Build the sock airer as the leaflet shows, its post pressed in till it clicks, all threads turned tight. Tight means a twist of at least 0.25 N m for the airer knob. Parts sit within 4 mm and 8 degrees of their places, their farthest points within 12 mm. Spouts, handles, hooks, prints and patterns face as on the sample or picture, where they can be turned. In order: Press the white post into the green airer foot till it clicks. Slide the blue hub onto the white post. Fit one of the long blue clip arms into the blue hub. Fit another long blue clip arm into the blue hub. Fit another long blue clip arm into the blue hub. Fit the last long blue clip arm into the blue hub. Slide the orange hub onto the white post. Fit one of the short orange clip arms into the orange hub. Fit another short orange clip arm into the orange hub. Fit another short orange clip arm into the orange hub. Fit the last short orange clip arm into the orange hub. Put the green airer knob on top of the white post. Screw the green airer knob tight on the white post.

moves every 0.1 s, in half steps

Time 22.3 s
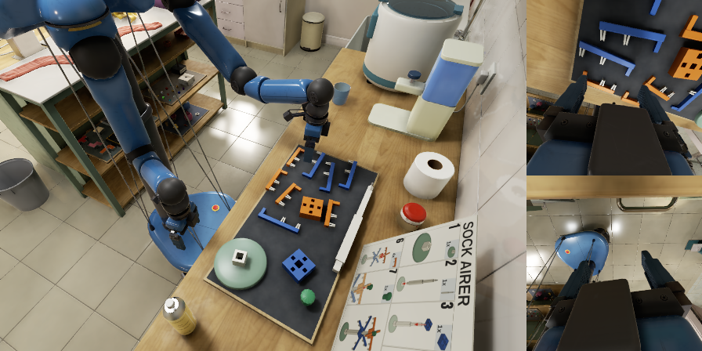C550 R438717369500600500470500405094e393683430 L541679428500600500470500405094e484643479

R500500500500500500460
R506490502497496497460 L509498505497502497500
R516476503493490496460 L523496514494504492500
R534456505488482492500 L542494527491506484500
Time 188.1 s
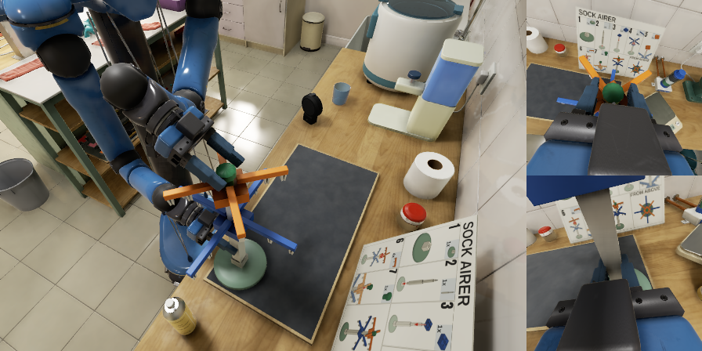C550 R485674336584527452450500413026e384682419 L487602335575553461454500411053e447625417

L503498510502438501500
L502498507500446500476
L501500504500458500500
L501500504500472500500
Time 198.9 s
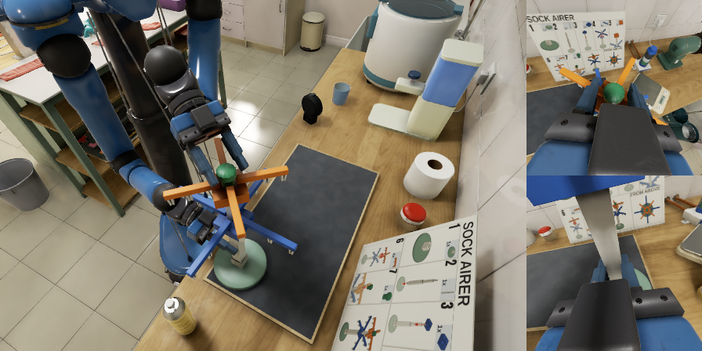C550 R485674336584527452450500413026e384682419 L486602335556553436425500434053e455636422

L506498506502420501500
L506500508500424500500
L504500508501428498500
L502498507503438499500
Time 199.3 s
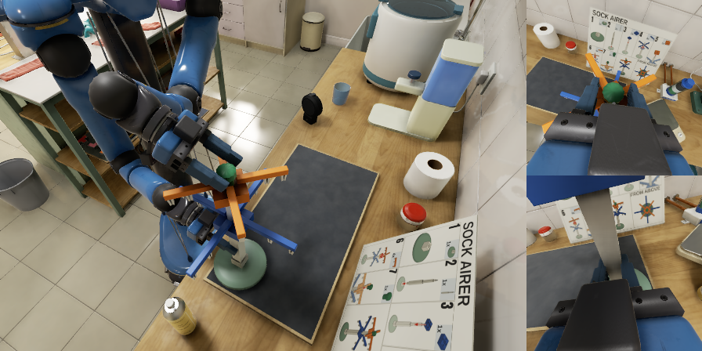C550 R485674336584527452450500413026e384682419 L487602336582553477472501404053e446620415

L502498507500446500476
L503500505500458500500
L501500504500472500500
L501500503499486502500
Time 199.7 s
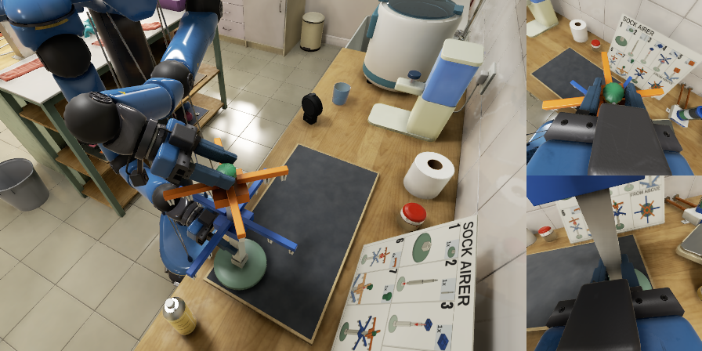C550 R485674336584527452450500413026e384682419 L487602337585553501500501400038e445601411

hold
L502502501500506500500
L501502498500516500500
L501502496499528502493
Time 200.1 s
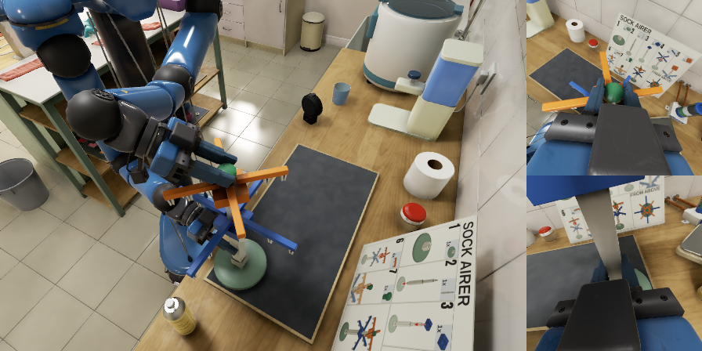C550 R485674336584527452450500413026e383682419 L487602337585553494493501400035e445603412

L501502496499542502504
L502502494500552500500
L500502494500560500500
L498502493500568500500
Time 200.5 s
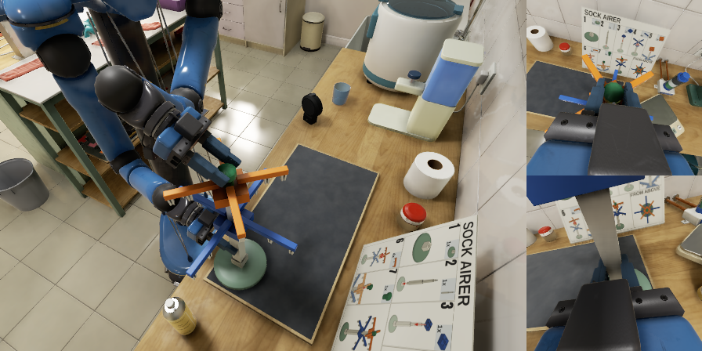C550 R485674336584527452450500413026e384682419 L486602336575554461453501412035e447623416

L498502493500572500500
L498502493500572500500
L496502492500572500500
L496502494500570500500
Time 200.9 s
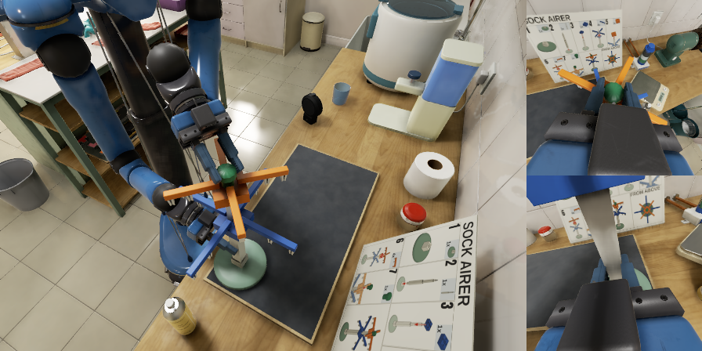C550 R485674336583527452450500413026e384682419 L485602334543554428414501449035e456635421

L494502494500572500500
L494502494500572500500
L493502496498572499500
L492502497500572500500
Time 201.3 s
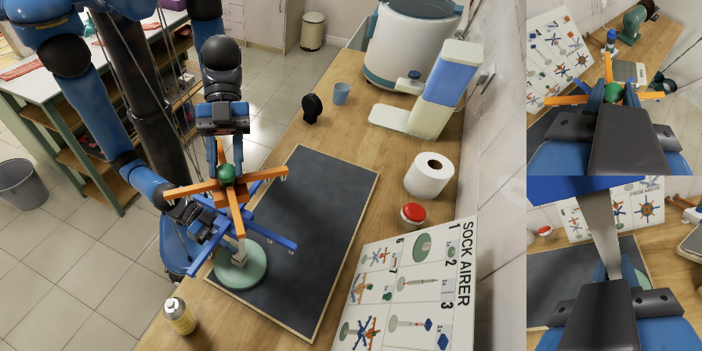C550 R485674336583527452450500413026e384682419 L484602334500554416400501501035e471638425

L492502497500572500500
L492502499500572500500
L492502499500572500500
L491502501500572500500
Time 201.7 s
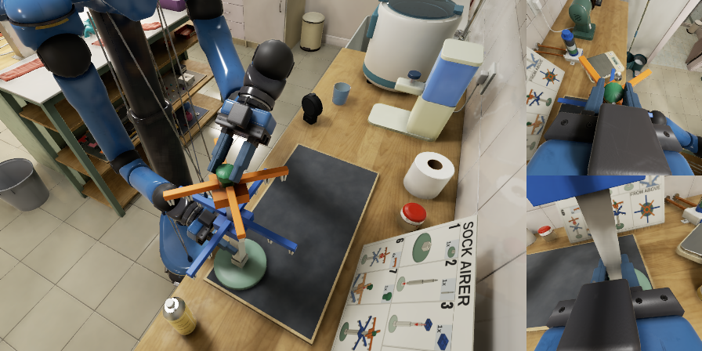C550 R485674336583528452450500413026e384682419 L482602334455554428415501553035e486631426

L493502502500572500500
L493502502500568500500
L495502503500558500500
L497502503500550500500
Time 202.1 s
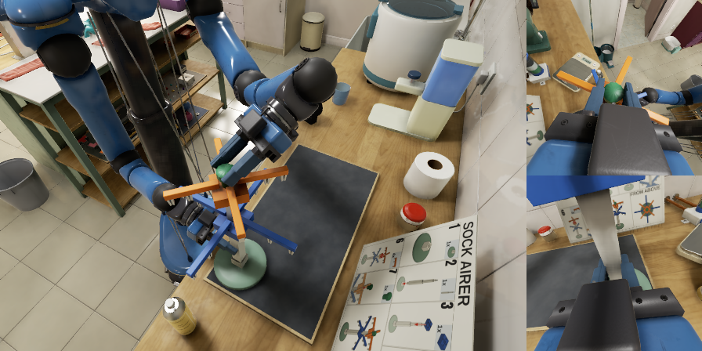C550 R485674336583527452450500413026e384682419 L481602335429553455447501585035e493614422

L497502501500540500500
L497502501500528500500
L497502501500514500500
L498502499500506500500
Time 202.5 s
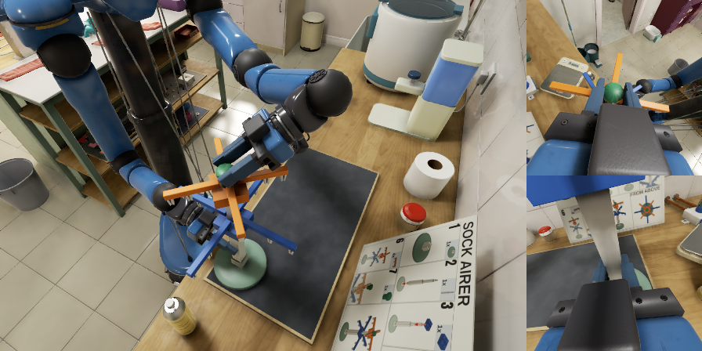C550 R485674336583527452450500413026e384682419 L481602336420553472468501595035e494598420

hold
hold
L499502497500498500518
L499502497500494500500
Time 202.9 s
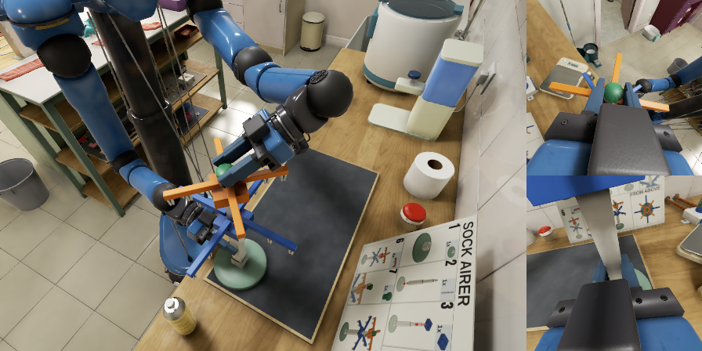C550 R485674336583527452450500413026e384682419 L481602336420553473468501595035e494597420

L499502497500488500500
L499502496500478500500
L502502494500466500500
L504500495500456500500
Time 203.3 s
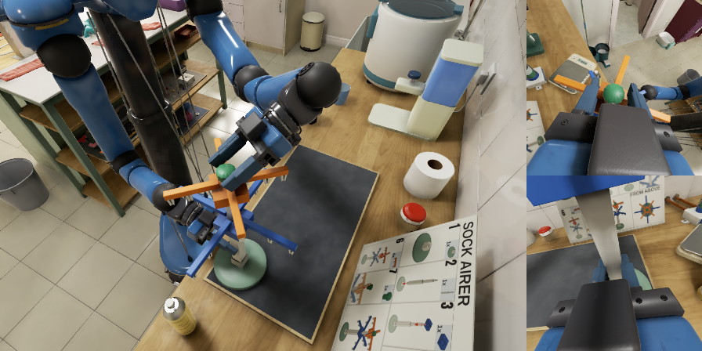C550 R485674336583527452450500413026e384682419 L481602335428554457449501586053e493610421

L506500496500448500500
L506500496500436500500
L506500496499428502500
L506498496499424502500
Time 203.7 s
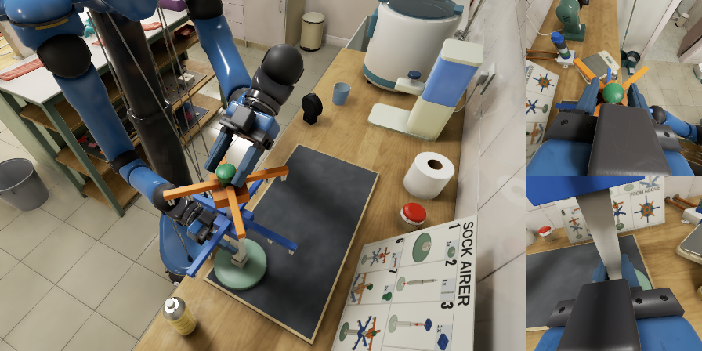C550 R485674336583527452450500413026e384682419 L482602334458553427414501550053e488629425

L508498496500420500500
L510500497500420500500
L509500499500420500500
L509498499500418500500
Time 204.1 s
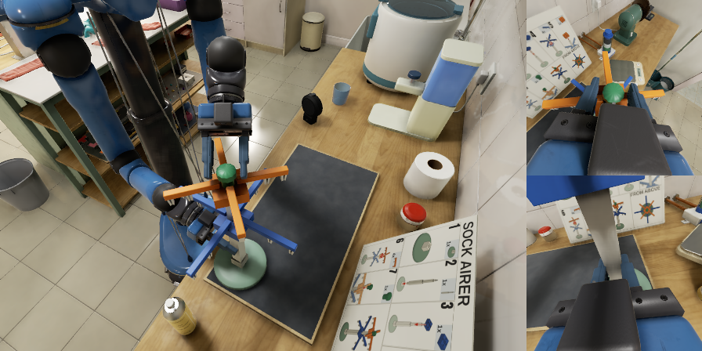C550 R485674336584527452450500413026e384682419 L484602334508553416400500491053e473638425

L510500501500418500500
L509500503501420498500
L509498505503418499500
L507498504502418501500
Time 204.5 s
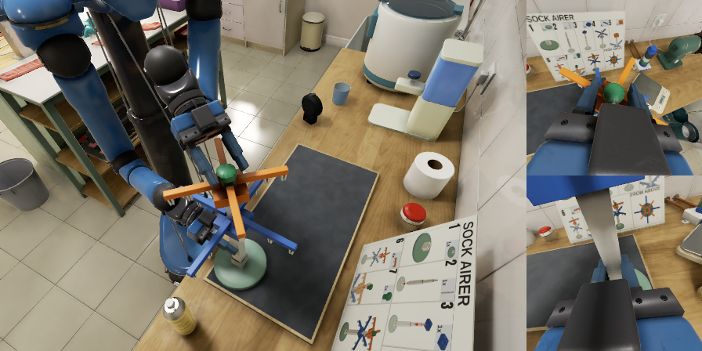C550 R485674336584527452450500413026e384682419 L486602335550553432420500440053e455636422

L504500506503420499500
L504500508503422499500
L504498508500428500500
L504498508500438500500
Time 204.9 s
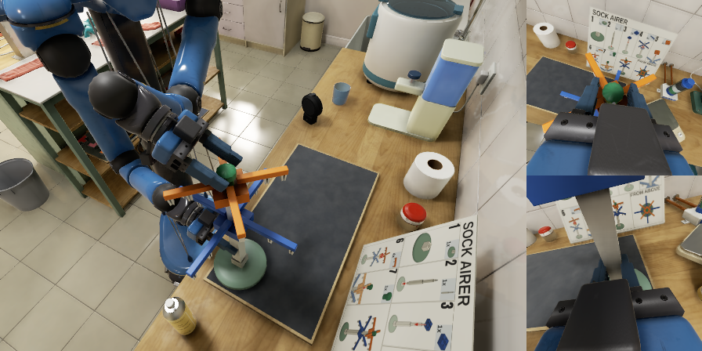C550 R485674336584527452450500413026e384682419 L487602336581553477472501404053e446620415

L502500507500446500476
L500500506500460500500
L501500504500472500500
L501500503500484500500
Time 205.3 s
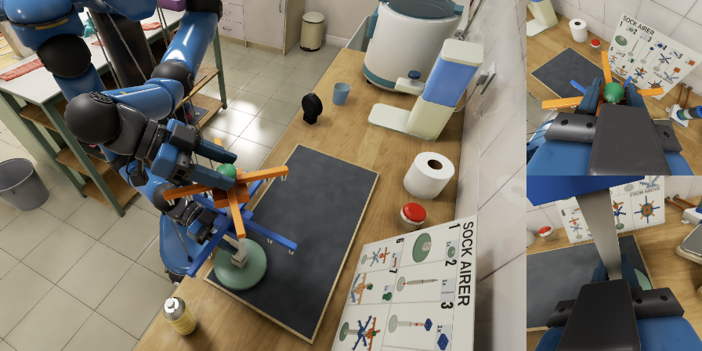C550 R485674336584527452450500413026e384682419 L487602337585553501500501400040e445601411

hold
L503502499499508502500
L501502498499518502500
L501502496500528500493
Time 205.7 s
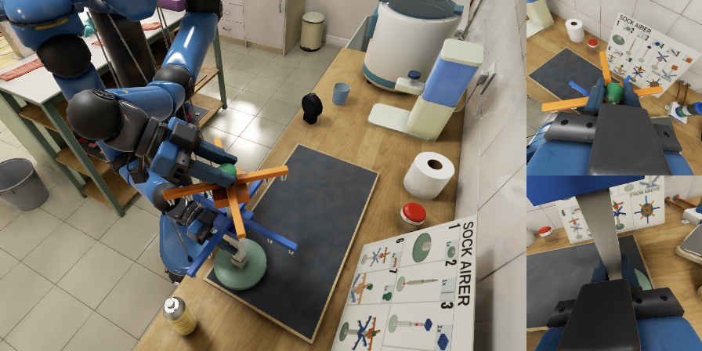C550 R485674336584527452450500413026e383682419 L487602337585553494492501400035e445604412

L502502494500540500504
L502502494500550500500
L500502494500562500500
L498502493500568500500
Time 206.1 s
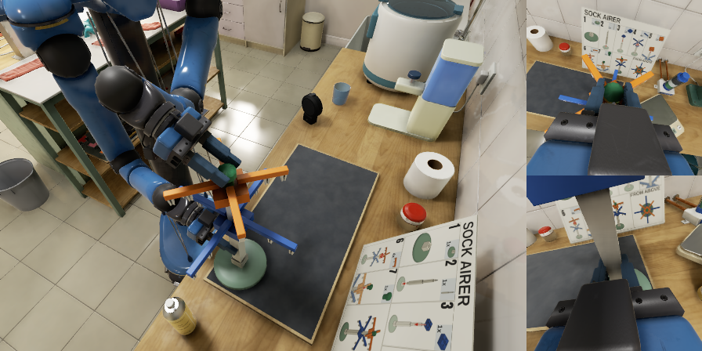C550 R485674336584527452450500413026e384682419 L486602336577553465459501409035e447623416

L498502493500570500500
L498502493500572500500
L496502492500572500500
L494502494500572500500
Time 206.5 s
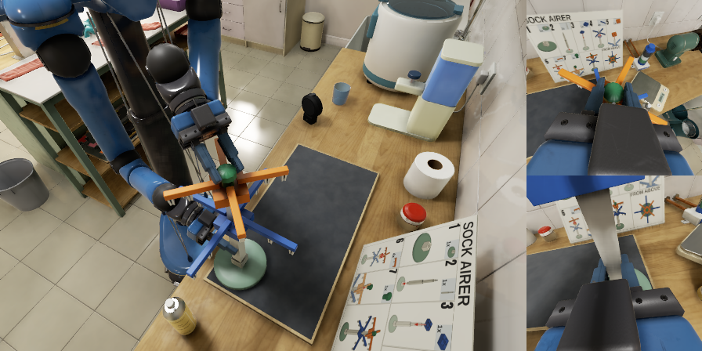C550 R485674336583527452450500413026e384682419 L485602334544554428414501449035e456636422

L494502494500572500500
L493502496500572500500
L493502496500574500500
L492502497500574500500
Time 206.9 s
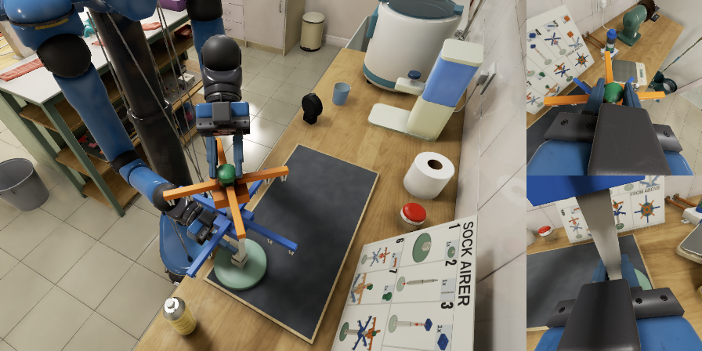C550 R485674336583528452450500413026e384682419 L484602334505554416400501494035e471638425

L492502497500572500500
L492502499500572500500
L491502501500572500500
L491502501500572500500
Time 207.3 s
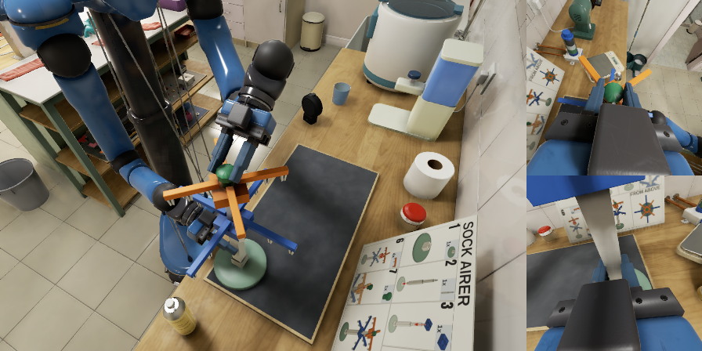C550 R485674336583528452450500413026e384682419 L482602335455554428415501553035e486631426

L493502502500572500500
L493502502500568500500
L495502503500558500500
L495502503500550500500
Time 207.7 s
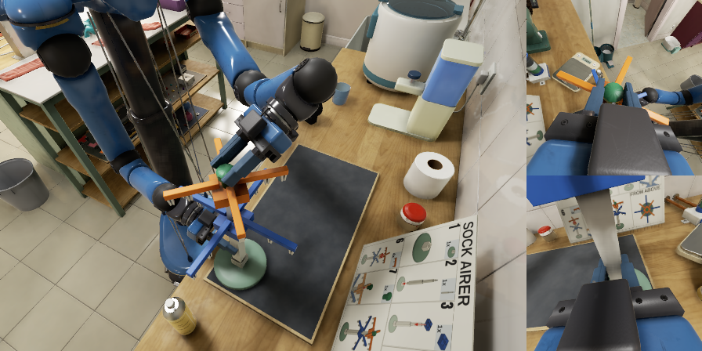C550 R485674336583527452450500413026e384682419 L481602336427553458451501587035e493614422

L497502501500540500500
L497502501500528500500
L498502499500514500500
L498502499
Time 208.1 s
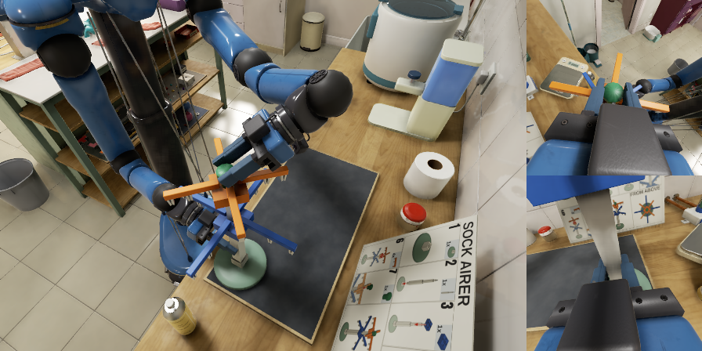C550 R485674336583527452450500413026e384682419 L481602336420553472468501595035e494598420

L498502499500500500500
hold
L499502497500500500510
L499502497500500500508
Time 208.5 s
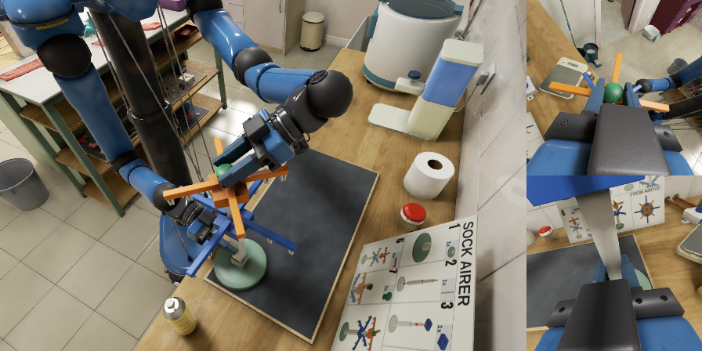C550 R485674336583527452450500413026e384682419 L481602336420553473468501595035e494597420

L499502497500498500500
hold
hold
L501500498500494500500
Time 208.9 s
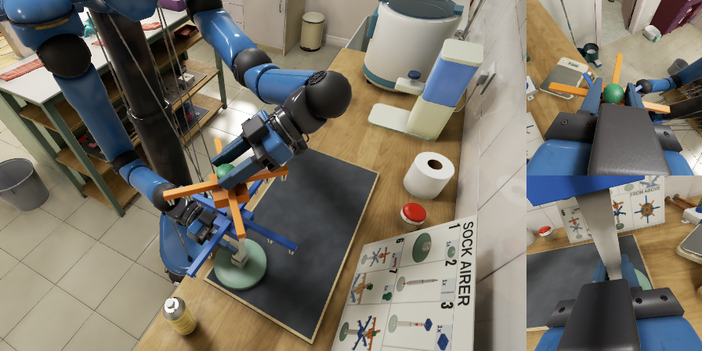C550 R485674336583527452450500413026e384682419 L480602336420553472467501594043e494598420

L503500499500488500500
L503500499500478500500
L503500497500470500481
L503500497500472500500
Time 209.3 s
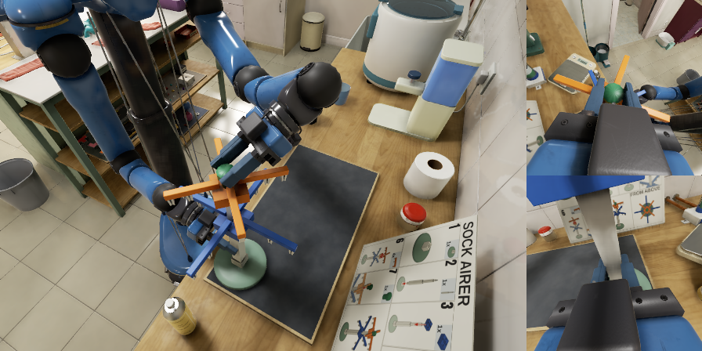C550 R485674336583527452450500413026e384682419 L481602335427553458451501587035e494610421

L501500498500480500500
L501500498500488500500
hold
L500500500500502500500
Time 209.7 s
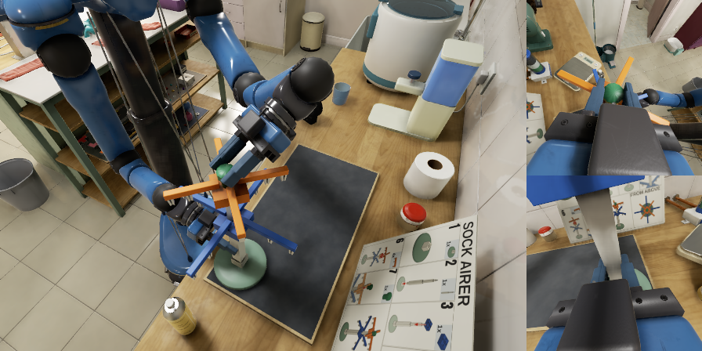C550 R485674336584527452450500413026e384682419 L481602335430553453444501583035e493616423

hold
L500500500500504500500
L499500502500510500500
L499500502500520500500
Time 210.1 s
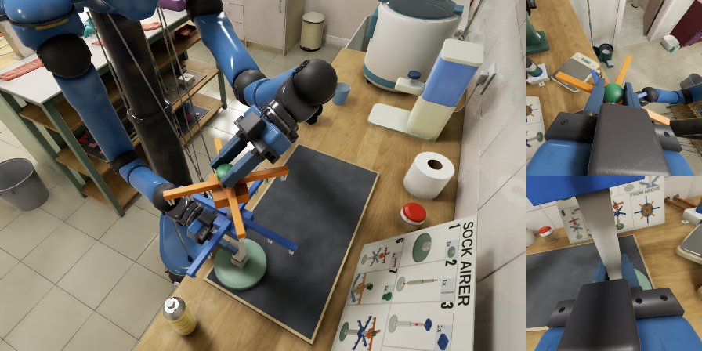C550 R485674336584527452450500413026e384682419 L481602335427553457450501587035e493614422

L499500502500530500500
L499500502500530500500
L499500502500520500500
L499500502500510500500
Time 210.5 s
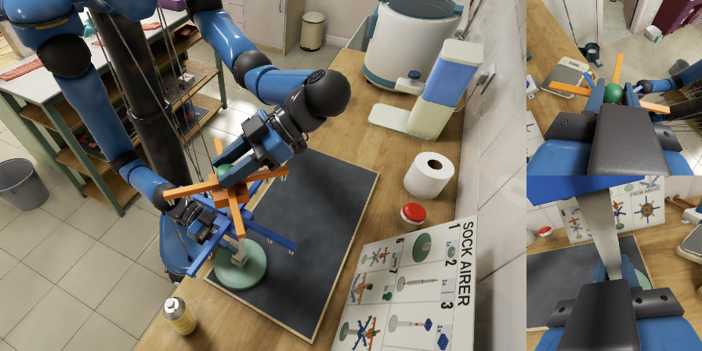C550 R485674336584527452450500413026e384682419 L480602336420553472467501594035e494599420

hold
hold
L500500500500500500518
L501500498500498500500
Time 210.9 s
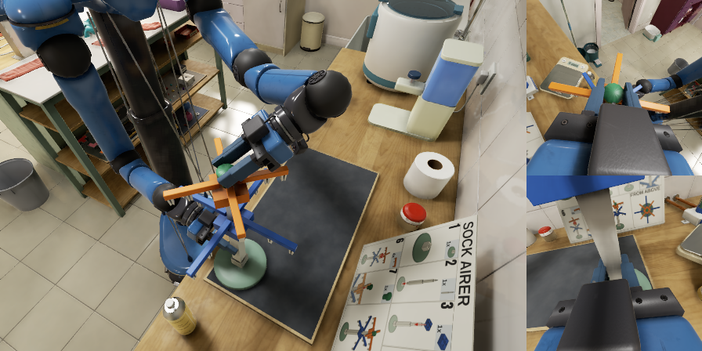C550 R485674336584527452450500413026e383682419 L480602336420553472467501595035e494598420

L501500498500488500500
L503500499500478500500
L503500497500468500500
L504500495500458500500
